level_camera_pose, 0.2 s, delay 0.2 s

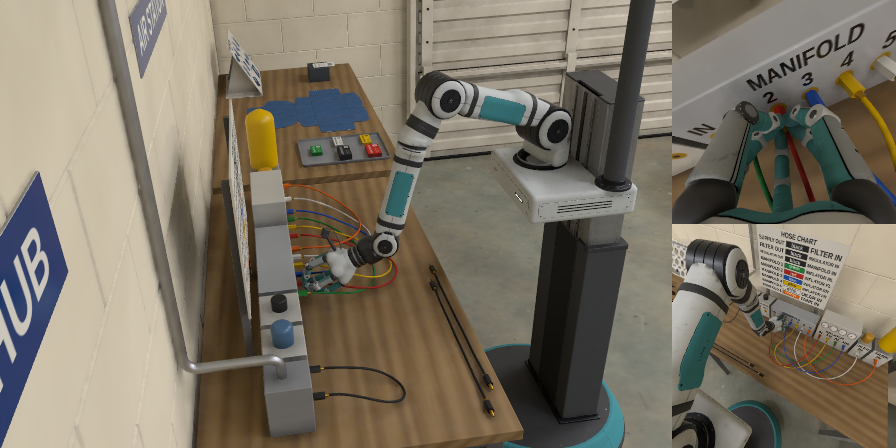R -135 1056 1555, -87 49 2, 48 84 27, 6, tips 0 -11 140, 11 -5 143, 9 7 143, -9 7 142, -11 -4 143. Base. Camera 1118, -3 49 87, 100 5 0
R466764639413549502548584527006t500500500i500500500m500500500r500500500l500500500 B500500500

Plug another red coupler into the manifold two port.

R472760639412548501547584527048t500480506i519495503m509520504r490520504l480494503
